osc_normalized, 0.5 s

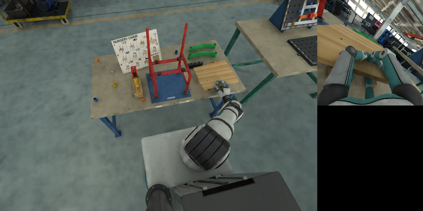R 612 -489 95, 100 -1 6, 1 -95 -30, 12, tips 0 -15 142, 4 -5 135, 9 5 139, -12 12 142, -17 0 142. Base. Head -12 62. Camera 6 169 1033, 46 -10 -88, -21 -98 0

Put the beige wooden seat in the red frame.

[0.009, 0.015, 0.434, 0.012, 0.006, 0.005, 1.00, 0.000, 0.000, 0.000, 0.000, 0.000, 0.000, 0.000, 0.000, 0.000, 0.000, 0.000, 0.000, 0.000, 0.000, 0.000, 0.000, 0.000, 0.000, 0.000, 0.000]
